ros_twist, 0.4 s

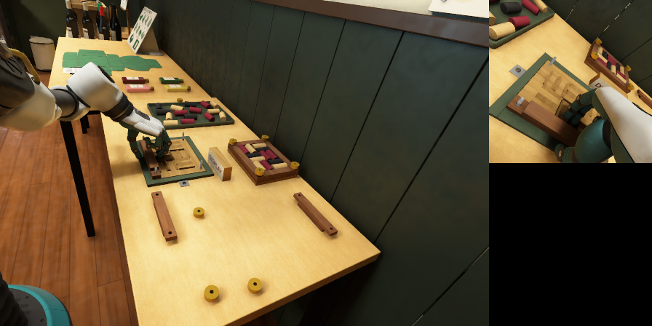R 250 -515 31, 1 -1 -100, 33 -94 2, 39, tips 15 20 124, 23 73 126, 6 73 125, -10 41 62, -22 40 56. Base. Camera -394 -629 430, 82 -20 -53, -14 -98 15

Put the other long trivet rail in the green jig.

twist: {linear: {x: 0.012, y: 0.003, z: 0.054}, angular: {x: 0.00, y: 0.00, z: 0.00}}
gripper: {position: 0.039}
thumb: {thumb_x: 0.000, thumb_y: 0.000, thumb_z: 0.000}
index: {index_x: 0.000, index_y: 0.000, index_z: 0.000}
middle: {middle_x: 0.000, middle_y: 0.000, middle_z: 0.000}
ring: {ring_x: 0.000, ring_y: 0.000, ring_z: 0.004}
little: {little_x: 0.002, little_y: 0.000, little_z: 0.004}
cmd_vel: {linear: {x: 0.000, y: 0.000}, angular: {z: 0.000}}
